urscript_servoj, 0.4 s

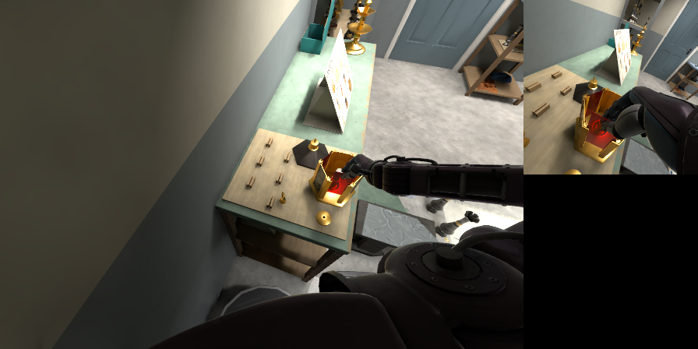R joints 46 94 -88 123 11 -38 122, 378 -372 189, 22 28 -93, 80 -60 0, 0, tips 13 34 104, 20 42 105, 5 43 105, -8 36 47, -18 35 42. Torso joints 809. Base. Head -18 56. Camera 117 -26 718, 53 -17 -83, -31 -95 0
servoj([0.7977, 1.6364, -1.5357, 2.1436, 0.1855, -0.6561, 2.1256])
rq_move(255)
set_thumb([0.013, 0.034, 0.104])
set_index([0.020, 0.042, 0.105])
set_middle([0.005, 0.043, 0.105])
set_ring([-0.008, 0.036, 0.047])
set_little([-0.018, 0.035, 0.042])
set_torso([0.809])
set_base([0.000, 0.000, 0.0000])
set_head([-0.3132, 0.9791])

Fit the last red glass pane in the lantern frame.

servoj([0.7288, 1.5216, -1.5982, 2.0167, -0.0292, -0.6336, 2.3148])
set_thumb([0.019, 0.070, 0.081])
set_index([0.014, 0.023, 0.094])
set_middle([0.003, 0.025, 0.092])
set_base([0.000, 0.000, 0.0001])
set_head([-0.3106, 0.9790])
